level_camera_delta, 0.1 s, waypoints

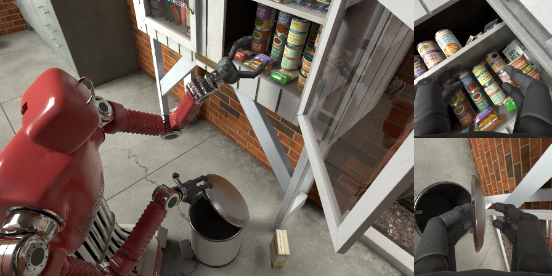R -8 947 648, 57 59 58, 61 -77 19, 38, tips 18 -27 146, 18 27 146, -18 27 146, -18 -27 147. L 173 430 845, 84 -43 33, 54 60 -59, 78, tips 18 47 147, 18 -47 147, -18 -47 147, -18 47 147. Camera 1522, 0 71 71, 100 -1 0

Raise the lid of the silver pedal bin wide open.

R571441527505503505500t500501500i500500500m500500500r500501500 L510496503465495493501i500500500m500500500r500500500
